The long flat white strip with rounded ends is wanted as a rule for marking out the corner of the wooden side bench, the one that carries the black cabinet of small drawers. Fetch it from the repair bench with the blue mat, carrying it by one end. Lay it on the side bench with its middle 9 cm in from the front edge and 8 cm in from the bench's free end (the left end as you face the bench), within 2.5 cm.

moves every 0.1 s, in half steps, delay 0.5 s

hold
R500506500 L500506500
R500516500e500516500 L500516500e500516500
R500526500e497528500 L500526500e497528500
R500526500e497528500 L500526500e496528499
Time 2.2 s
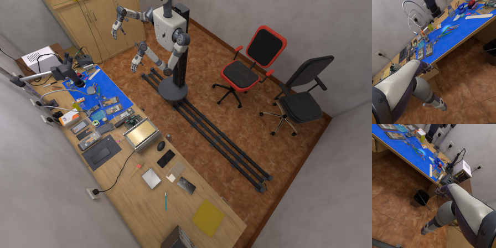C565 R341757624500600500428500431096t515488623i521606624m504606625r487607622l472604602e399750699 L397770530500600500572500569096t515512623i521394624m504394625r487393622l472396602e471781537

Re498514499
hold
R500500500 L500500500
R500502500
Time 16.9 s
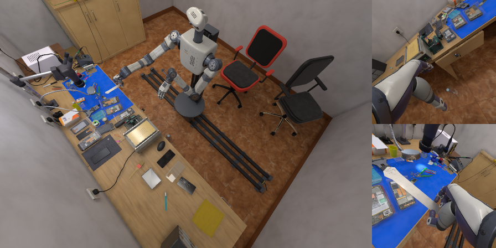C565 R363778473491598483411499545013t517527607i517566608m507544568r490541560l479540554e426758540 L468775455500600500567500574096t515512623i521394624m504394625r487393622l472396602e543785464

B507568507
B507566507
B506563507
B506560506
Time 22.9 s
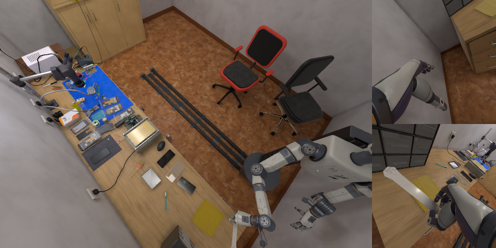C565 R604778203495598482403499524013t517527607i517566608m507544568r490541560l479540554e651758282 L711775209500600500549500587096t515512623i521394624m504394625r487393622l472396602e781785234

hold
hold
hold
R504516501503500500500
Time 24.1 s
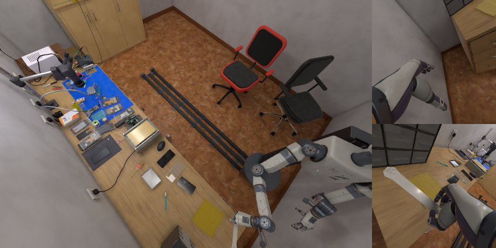C565 R606784202496599485403499524013t517527607i517566608m507544568r490541560l479540554e653760281 L711775208500600500549500587096t515512623i521394624m504394625r487393622l472396602e782785233

R512554501506500499500
R509540501t499503498i501495498
R506526502500500500500e500504503
R503514502
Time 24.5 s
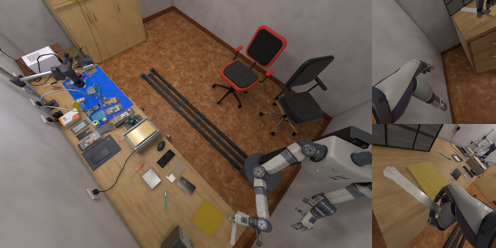C565 R612801203498600496403499524013t517527607i517566608m507544568r490541560l479540554e658764279 L711775208500600500549500587096t515512623i521394624m504394625r487393622l472396602e782785233

hold
hold
hold
hold
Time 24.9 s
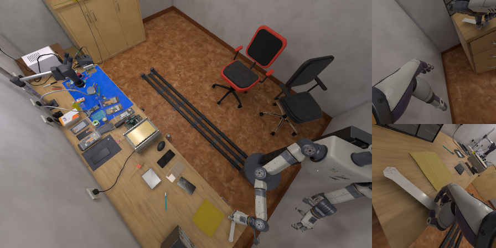C565 R615813203499600501403499525013t517527607i517566608m507544568r490541560l479540554e662766277 L711775208500600500549500587096t515512623i521394624m504394625r487393622l472396602e782785233

R500504500
R500510500
R500512500
R500512500
R500512500
R500500500
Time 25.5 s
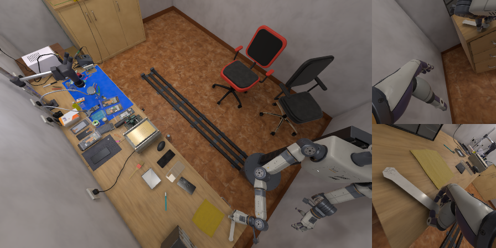C565 R615815203499600500403499524013t517527607i517566608m507544568r490541560l479540554e662767278 L711775208500600500549500587096t515512623i521394624m504394625r487393622l472396602e782785233

hold
hold
hold
hold
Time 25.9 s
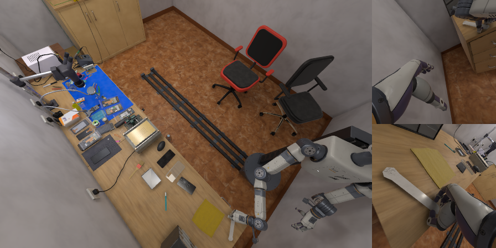C565 R615817203499600500403499524013t517527607i517566608m507544568r490541560l479540554e662767278 L711775208500600500549500587096t515512623i521394624m504394625r487393622l472396602e782785233

hold
Ri501496499
Rt500501499i501498499
Rt500499500i500501500
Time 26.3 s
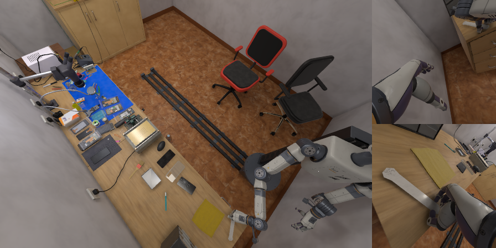C565 R615817203499600500403499524013t517527606i517566608m507544568r490541560l479540554e662767278 L711775208500600500549500587096t515512623i521394624m504394625r487393622l472396602e782785233

Rt499497501i499503500
Rt499494502i499505500
Rt499495500
hold
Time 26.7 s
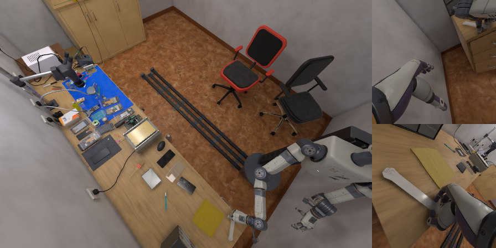C565 R615817203499600500403499524013t517527606i518566608m507544568r490541560l479540554e662767278 L711775208500600500549500587096t515512623i521394624m504394625r487393622l472396602e782785233

Rt500498499
R500500500t500497500i499504500m500500501r500500501l500500501
R500492500t500495500i499508500m500500504r500499503l500500502
R500480500m500500505r500498503l500500503
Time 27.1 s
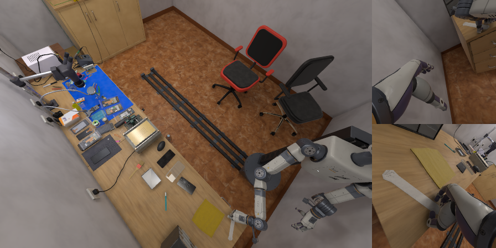C565 R615817203499600500403499524018t516524607i517570608m507544568r490541560l479540554e662767278 L711775208500600500549500587096t515512623i521394624m504394625r487393622l472396602e782785233

R500464500i500503500m500500505r500499503l500500502
R502452504r500500502l500500502
R512442521r500500502
R524442539r500500502
R532450552l500499501
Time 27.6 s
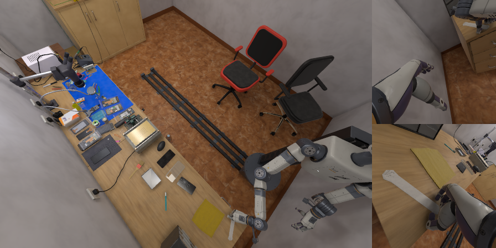C565 R615816203499600500403499524025t516519607i516574608m507544569r490541561l478540555e662767278 L711775208500600500549500587096t515512623i521394624m504394625r487393622l472396602e782785233

R534460553l501499501
R530470548
R524476539e490504535
R514486525
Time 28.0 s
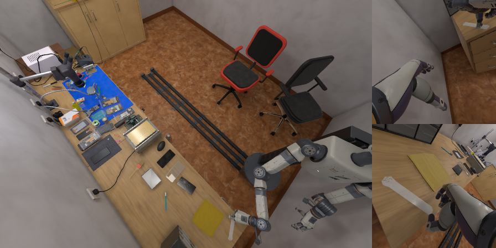C565 R616807205499600500403499524029t516517607i516578608m507544574r490540564l478540558e660766280 L711775208500600500549500587096t515512623i521394624m504394625r487393622l472396602e782785233

R505494511
R502500501
hold
hold
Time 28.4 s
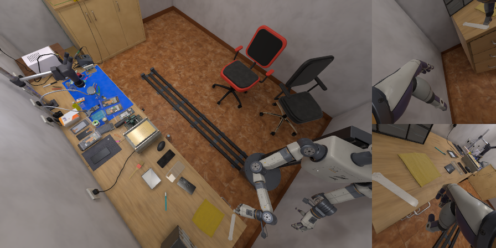C565 R622797216498600500403499524029t516517607i516577608m507544574r490540566l479539559e658770290 L711775208500600500549500587096t515512623i521394624m504394625r487393622l472396602e782785233

hold
hold
hold
hold
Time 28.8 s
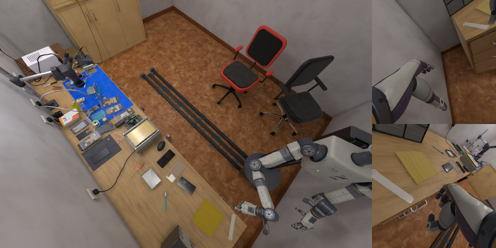C565 R624795219499600500403499524029t516517607i516577608m507544574r490540566l479539559e657770293 L711775208500600500549500587096t515512623i521394624m504394625r487393622l472396602e782785233

hold
hold
hold
hold
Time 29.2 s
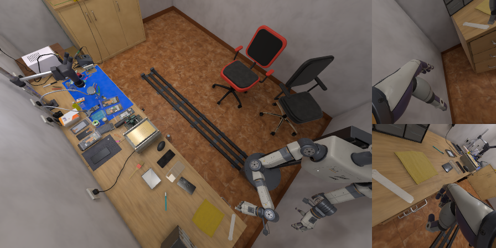C565 R624795219499600500403499524029t516517607i516577608m507544574r490540566l479539559e657770293 L711775208500600500549500587096t515512623i521394624m504394625r487393622l472396602e782785233

hold
hold
hold
hold
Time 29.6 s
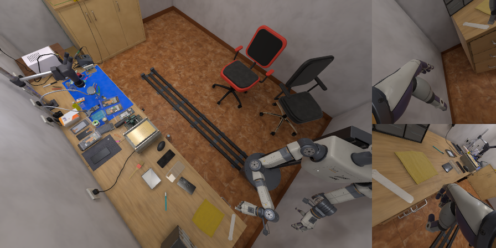C565 R624795219499600500403499524029t516517607i516577608m507544574r490540566l479539559e657770293 L711775208500600500549500587096t515512623i521394624m504394625r487393622l472396602e782785233

done
